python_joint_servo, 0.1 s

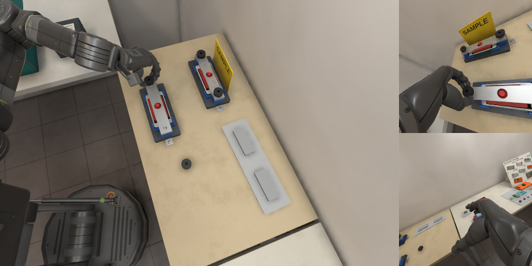R joints 118 78 -54 137 -91 77 -71, 385 -201 1164, 39 70 -60, 89 -44 7, 96, tips 15 -12 123, 21 106 124, 4 106 125, -13 107 122, -28 104 102. L joints 83 92 -60 125 62 -93 75, 403 465 931, 0 0 -100, -70 -71 0, 24, tips 16 -26 124, 24 -65 125, 7 -65 125, -10 -42 56, -22 -41 51. Torso joints 186. Camera 525 40 1525, 5 37 -93, 100 -6 3
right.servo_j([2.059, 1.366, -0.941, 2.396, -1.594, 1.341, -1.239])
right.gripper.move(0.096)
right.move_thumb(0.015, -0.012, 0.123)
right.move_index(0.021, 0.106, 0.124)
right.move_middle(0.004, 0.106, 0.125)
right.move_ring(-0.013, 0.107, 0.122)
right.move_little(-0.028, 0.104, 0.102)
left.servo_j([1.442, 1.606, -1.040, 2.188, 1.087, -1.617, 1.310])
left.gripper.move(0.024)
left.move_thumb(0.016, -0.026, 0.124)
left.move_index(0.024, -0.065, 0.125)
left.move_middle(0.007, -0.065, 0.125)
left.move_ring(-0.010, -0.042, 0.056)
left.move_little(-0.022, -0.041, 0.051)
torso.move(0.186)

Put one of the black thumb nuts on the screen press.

left.servo_j([1.434, 1.604, -1.046, 2.187, 1.079, -1.608, 1.316])
left.gripper.move(0.009)
left.move_thumb(0.017, -0.037, 0.122)
left.move_index(0.023, -0.059, 0.124)
left.move_middle(0.006, -0.060, 0.123)
left.move_ring(-0.011, -0.042, 0.057)
left.move_little(-0.021, -0.041, 0.052)
